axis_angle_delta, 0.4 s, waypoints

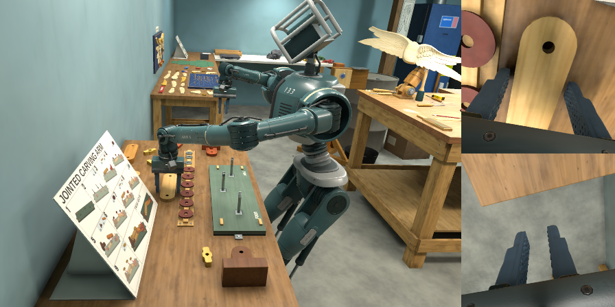R 274 -420 161, 2 0 -100, 99 -11 2, 22. L 559 114 17, 1 0 -100, 100 -10 1, 62. Base. Camera 583 1257 631, -20 -90 -38, -98 19 6

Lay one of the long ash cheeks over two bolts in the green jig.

right position: 0.0 0.0 0.0
left position: 0.0 0.0 -0.3; rotation: 0.21 -0.96 -0.16 0.2; gripper: 2.2
base: 0.0 0.0 0.0
